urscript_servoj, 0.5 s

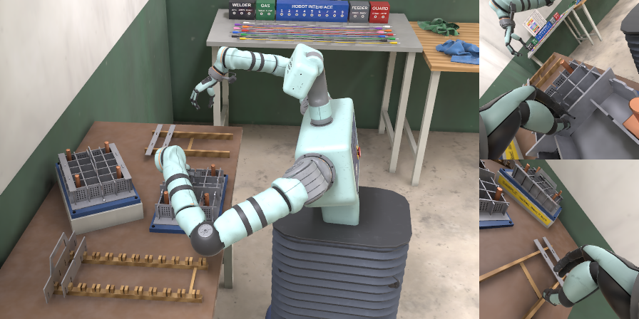R joints 55 86 -21 111 113 -86 42, 519 -312 170, 0 0 -100, 92 40 0, 31, tips 13 17 104, 18 61 105, 3 61 105. L joints 65 53 -37 108 120 -88 1, 479 90 77, -2 -6 -100, -9 99 -6, 0, tips 13 -34 105, 18 -46 105, 3 -45 106. Torso joints 179. Base. Camera 18 1536 1105, 17 -84 -52, -98 -20 0
servoj([0.9661, 1.5066, -0.3675, 1.9419, 1.9650, -1.4932, 0.7342]) # right
rq_move(156) # right
set_thumb([0.013, 0.017, 0.104]) # right
set_index([0.018, 0.061, 0.105]) # right
set_middle([0.003, 0.061, 0.105]) # right
servoj([1.1265, 0.9185, -0.6419, 1.8822, 2.0946, -1.5286, 0.0154]) # left
rq_move(255) # left
set_thumb([0.013, -0.034, 0.105]) # left
set_index([0.018, -0.046, 0.105]) # left
set_middle([0.003, -0.045, 0.106]) # left
set_torso([0.179])
set_base([0.000, 0.000, 0.0000])

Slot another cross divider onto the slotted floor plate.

servoj([1.1101, 0.9053, -0.6606, 1.8786, 2.0589, -1.5226, 0.0073]) # left
set_thumb([0.013, -0.040, 0.103]) # left
set_index([0.017, -0.043, 0.104]) # left
set_middle([0.004, -0.043, 0.104]) # left
set_base([0.000, 0.000, -0.0001])
